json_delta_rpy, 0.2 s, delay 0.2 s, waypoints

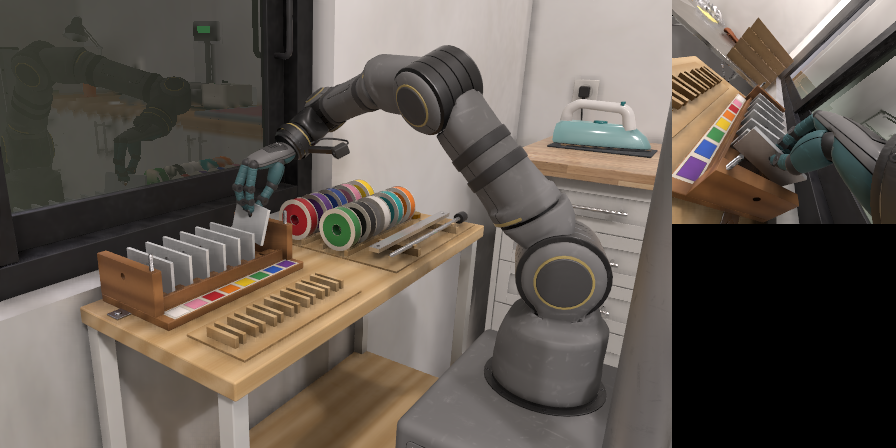R 530 45 81, 8 30 -95, 25 91 31, 0, tips 12 32 104, 17 45 105, 4 45 105. Base. Camera -76 667 322, 55 -78 -30, -81 -58 2

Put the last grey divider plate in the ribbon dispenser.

{"arm": {"position": {"x": 3.0, "y": -0.1, "z": -7.0}, "rotation": {"roll": 0.2, "pitch": -0.3, "yaw": 0.1}, "thumb": {"thumb_x": 1.3, "thumb_y": 13.6, "thumb_z": -4.7}, "index": {"index_x": -0.3, "index_y": -8.8, "index_z": -3.6}, "middle": {"middle_x": 0.2, "middle_y": -4.6, "middle_z": -2.4}}, "base": {"forward": -0.1, "left": -0.1, "turn_left": 0.0}}
